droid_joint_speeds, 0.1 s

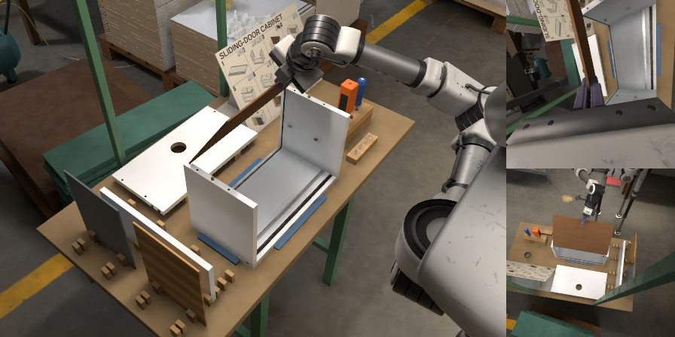R joints 85 98 -65 113 -101 89 123, 722 -249 442, 52 -24 -82, -84 1 -54, 4. Torso joints 671. Base. Camera 201 508 1114, 43 -54 -72, -78 -63 1

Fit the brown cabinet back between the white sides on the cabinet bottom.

[0.01, -0.01, 0.00, -0.08, 0.00, -0.02, -0.09, 1.00, 0.000, 0.000, 0.002, 0.01]
